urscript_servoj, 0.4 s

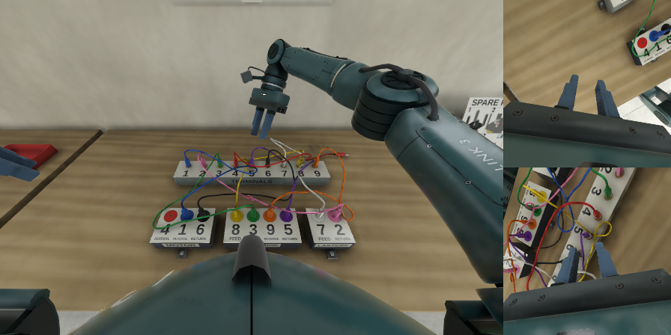R joints 97 0 -101 31 130 -104 -93, 539 -22 142, -43 27 -86, 76 62 -18, 30. L joints 108 100 -80 118 108 -98 -20, 326 420 209, 25 -22 -94, -67 -74 0, 30. Torso joints 354. Base. Head 0 46. Camera 110 0 433, 70 0 -72, 0 -100 0
servoj([1.6930, 0.0060, -1.7579, 0.5368, 2.2763, -1.8162, -1.6245]) # right
rq_move(187) # right
servoj([1.8906, 1.7478, -1.4010, 2.0554, 1.8820, -1.7095, -0.3525]) # left
rq_move(187) # left
set_torso([0.354])
set_base([0.000, 0.000, 0.0000])
set_head([-0.0001, 0.7980])

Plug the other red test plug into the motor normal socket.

servoj([1.7857, 0.0106, -1.8449, 0.5056, 2.1144, -1.9204, -1.5743]) # right
set_base([0.000, 0.000, -0.0001])
set_head([0.0022, 0.7969])
